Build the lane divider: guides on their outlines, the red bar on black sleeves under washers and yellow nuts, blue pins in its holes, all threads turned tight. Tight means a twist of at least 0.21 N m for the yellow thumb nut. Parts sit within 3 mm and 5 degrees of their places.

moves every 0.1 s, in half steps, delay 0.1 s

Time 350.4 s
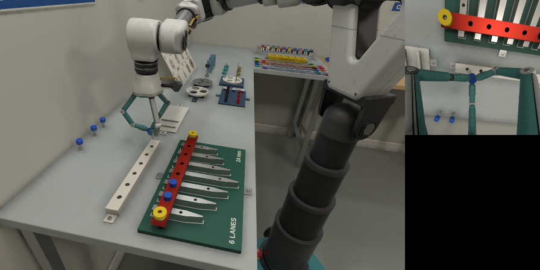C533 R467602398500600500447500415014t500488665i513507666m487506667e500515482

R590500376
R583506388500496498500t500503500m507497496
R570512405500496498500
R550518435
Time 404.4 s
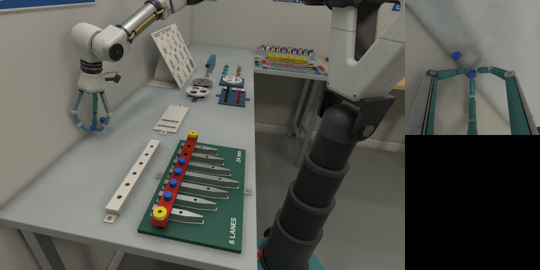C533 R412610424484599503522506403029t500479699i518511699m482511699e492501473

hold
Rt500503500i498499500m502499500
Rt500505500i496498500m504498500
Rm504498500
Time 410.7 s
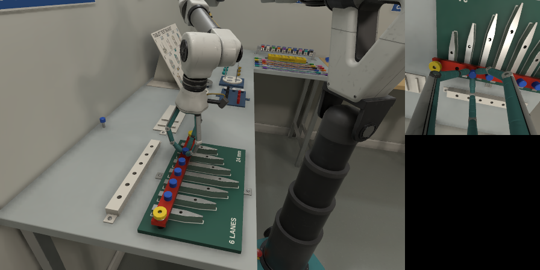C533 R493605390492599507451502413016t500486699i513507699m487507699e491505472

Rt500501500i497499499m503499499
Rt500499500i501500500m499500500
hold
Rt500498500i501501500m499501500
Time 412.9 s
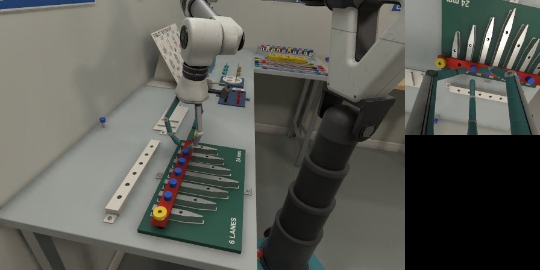C533 R493598390492599506451502413030t500478699i519511699m482511699e492502473

R470494521500492500500
R438494541500482502500e525478545
R411494558502472501500e531474554
R391496571502464501500e536476557
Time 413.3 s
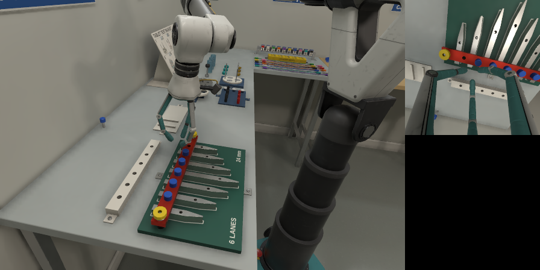C533 R486597395491599506457502410030t500478699i519511699m482511699e494500477

R382496577502462501500e535478551
R381498579503460503500
R379498580503460503500
R379498580503460503500
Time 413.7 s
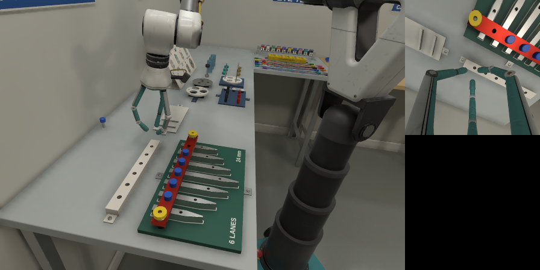C533 R464597408490599505479503402030t500478699i519511699m482511699e499496486

R379496578503460503500
R379496578505460503500
R379496578505460505500e498492499
R380498577505460505500e494492493
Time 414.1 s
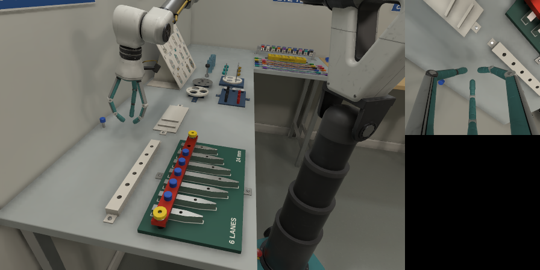C533 R442598422488599504503504400030t500478699i519511699m482511699e502495490

R384500576505460505500
R397506567505464503500
R412516555503472503500
R441524536503482503500
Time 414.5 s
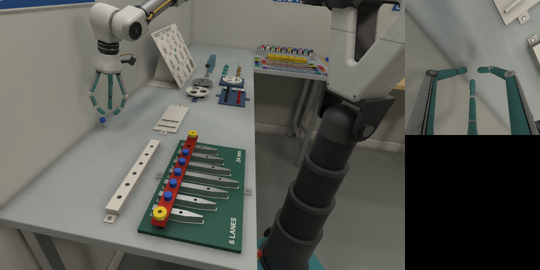C533 R422599435486599503525507404030t500478699i519511699m482511699e500494488

R470526521503490503500
R490518509
R500508502500498502500
hold
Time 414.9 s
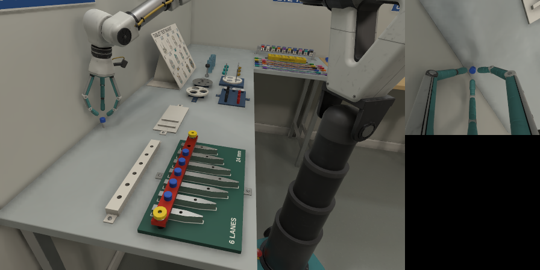C533 R415603439484599503531508405030t500478699i519511699m482511699e498496485

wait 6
R504496499
hold
hold
R501504498e494500491
R500514498e496502491
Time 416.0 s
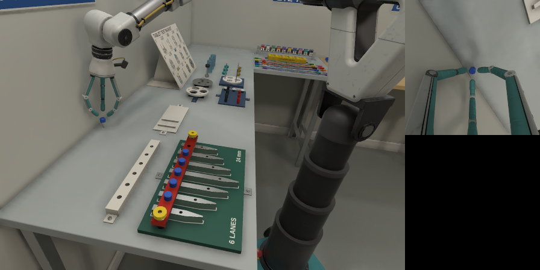C533 R416603439484599503532508405030t500478699i519511699m482511699e499496485

R498524499e493508487
R498532499e490514484
R498528499e493518487
R498518500e493512489
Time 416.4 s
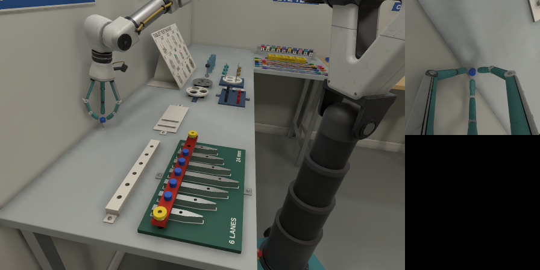C533 R415607439484599503532508405030t500478699i519511699m482511699e497497483

R502508500
hold
hold
hold
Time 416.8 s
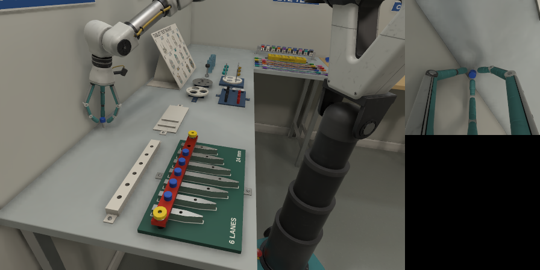C533 R414610439484599503532508405030t500478699i519511699m482511699e497498482

Rt500502500i498499500m502499500
Rt500507500i496498500m504498500
Rt500504500
Rt500504500i496498500m503498500
Rt500504500i496498500m503498500
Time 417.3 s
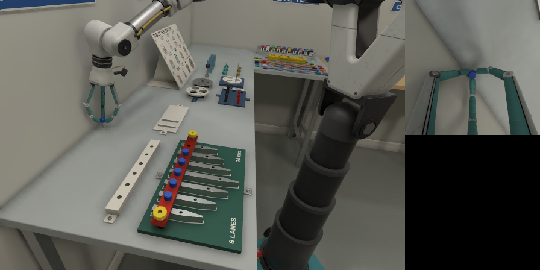C533 R414610439484599503532508405021t500484699i515509699m485509699e497498482

Rm503498500
Rt500501500
Rt500504498i493496497m507496497
Rt500508496i488493495m512493495
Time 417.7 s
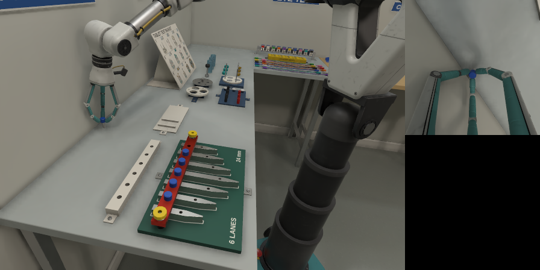C533 R414610439484599503532508405018t500485700i513508699m486508700e497498482

Rt500510497i487492495m513492495
Rt500509497i488493495m512493495
hold
hold
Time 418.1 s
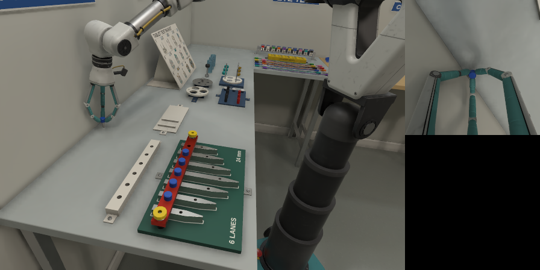C533 R414610439484599503532508405015t500486699i512507699m487507699e497498482

R503480497
R507458496
R524428488500506500500
R546408477500514500500
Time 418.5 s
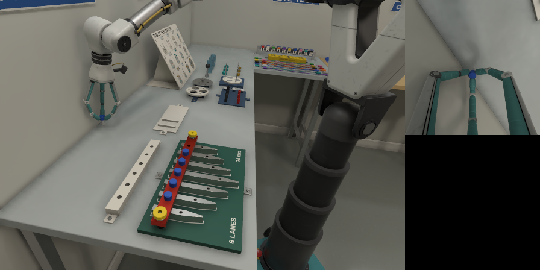C533 R415606439484599503531508405015t500486698i512507699m487507699e497497483

R575416462500526498500
R601438450500534498500
R620466441499540496500e520486526
R627484437499542496500e514492517
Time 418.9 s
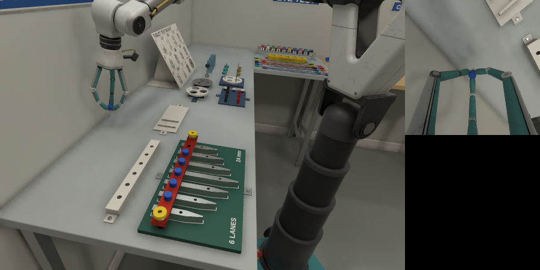C533 R428593432485599505516507402015t500486698i512507699m487507699e502492489

R629494437500544498500
R629498435500544498500
R630498434500544498500
R630498434500542498500
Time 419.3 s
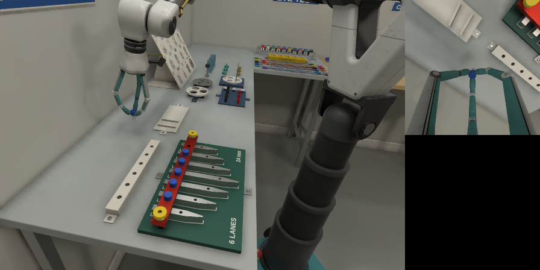C533 R451592422487599508490507401015t500486698i512507699m487507699e504492491

R629498435501542498500e486504485
R629498437501544498500
R629498437502544500500
R625502438502542500500
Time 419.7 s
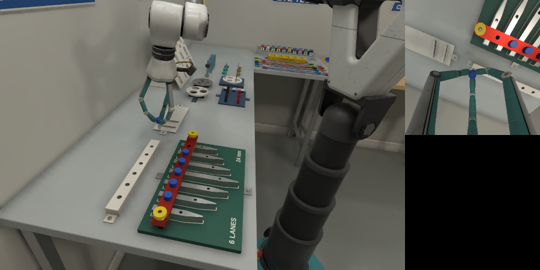C533 R474592411490599512465508407015t500486698i512507699m487507699e501493488

R612510445500536500500
R592518454500530500500
R563524469500520500500
R537526481500512498500
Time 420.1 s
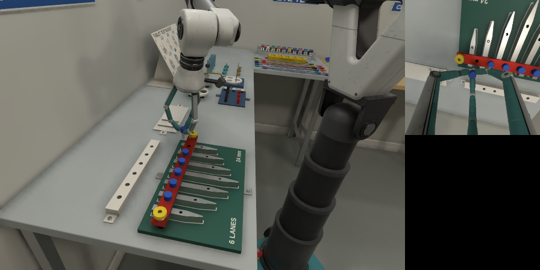C533 R492595402492599514446508416015t500486698i512507699m487507699e495497480

R519518492
hold
R504502499
hold
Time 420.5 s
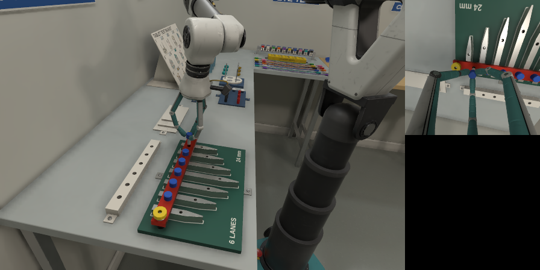C533 R495598401494599514443508418015t500486698i512507699m487507699e494500477

hold
hold
Rm512492495
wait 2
R503496497500500502500
R504498499t500507498i490494496m511493496
R502502500496500501500t500506498i492495497m509494496
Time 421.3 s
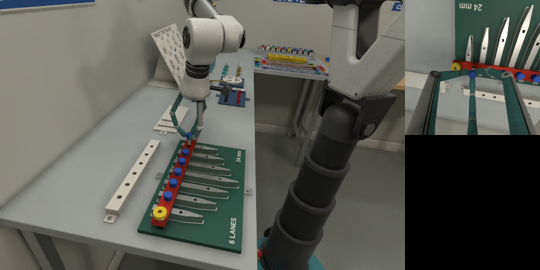C533 R495598401494599514443508418015t500486698i512507699m487507699e494500478

R502506501492500500500t500505499i493495498m508494497
R502508501t500505499i494496498m507495497e514496525
R502510501t500504499e510500516
R502510500i494497498m506496498e506504507
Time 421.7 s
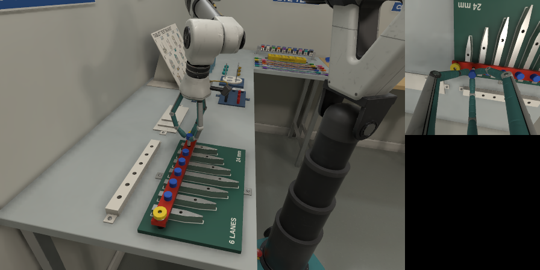C533 R495599401494599511443505418016t500485699i512506699m487507699e496501480

R501512498i495497498e503504505
R503512497m505497498
R503510497
R504510499
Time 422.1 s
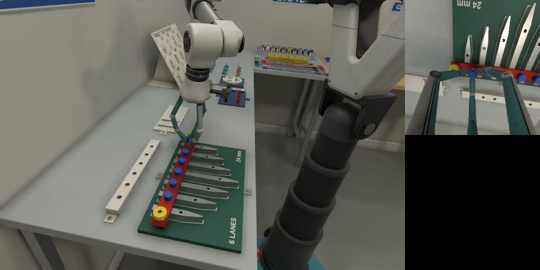C533 R495601401493599511443505418016t500485699i512507699m487507699e495501480

R502510500
R502510500t500504499
R501510498
hold
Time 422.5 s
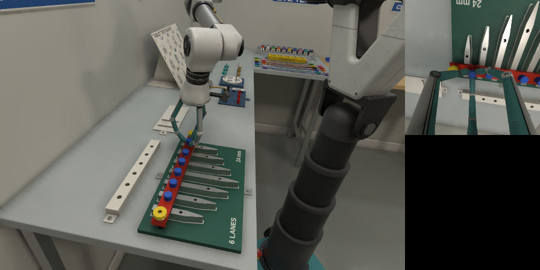C533 R495604401493599511443505418016t500485699i512507699m487507699e495503479

hold
hold
hold
hold
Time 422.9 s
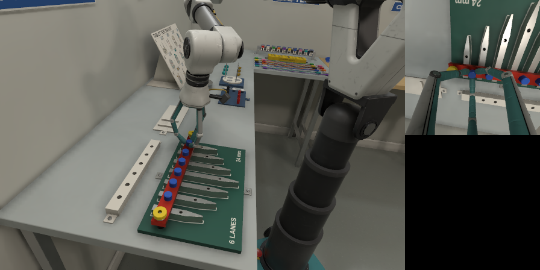C533 R495605401493599511443505418016t500485699i512507699m487507699e495503479

Rt500503499i497498499m504497499
Rt500501500i499499500m501499500
Rt500499500i501500500m499500500
Rt500499500i501501500m499501500
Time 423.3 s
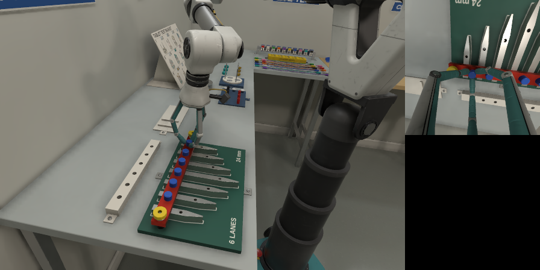C533 R495605401493599511443505418017t500485699i513507699m486507699e495503479

Rt500498500i502501500m498501500
Rt500497500i502501500m498501500
Rt500496500i504502500m497502500
Rt500497500i503502500
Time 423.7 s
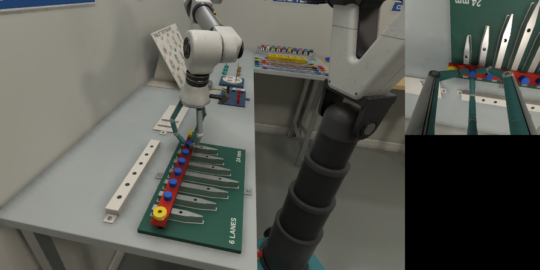C533 R495605401493599511443505418022t500482699i515508699m484508699e495503479

Rt500498500i503502500
Rm499501500
Rt500499500
hold
R502496500
R504486499
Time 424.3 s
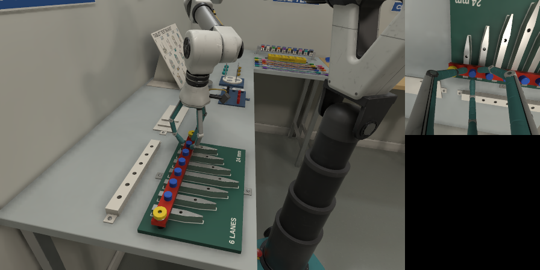C533 R495605401493599511443505418029t500479699i519510699m482510699e495503479

R504474499
R503462497
R501460498
R501470498
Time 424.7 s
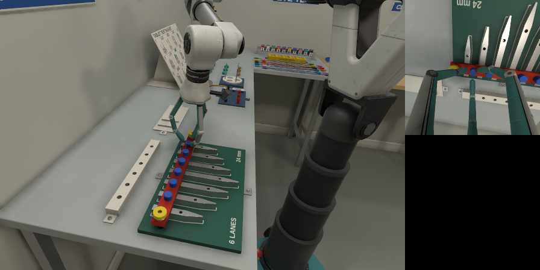C533 R495601401493599511443505418030t500479699i519510699m482511699e496502480

R502484500
hold
hold
hold
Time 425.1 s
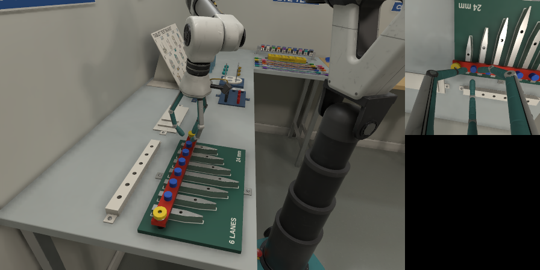C533 R495598401493599511443505418030t500479699i519510699m482511699e496500480

R498480500t500494500i505504500m495503500
R486462503t500488500i510506500m490506500
R452448515495500497500t500487500i512507500m488507500
R418448527493500496500
R386462539490500494500e537466553
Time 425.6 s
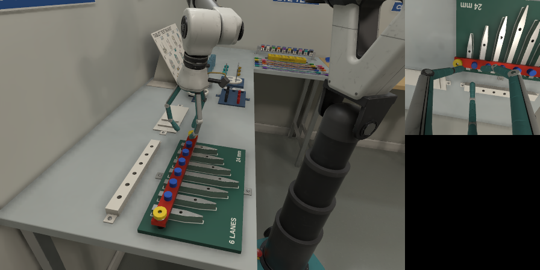C533 R492593402494599510443505418051t500467699i528516699m473516699e497497483

R373478544488500493500t500499500e530474538
R376492541488500493500
R393498535490500494500
R423504524493500497500
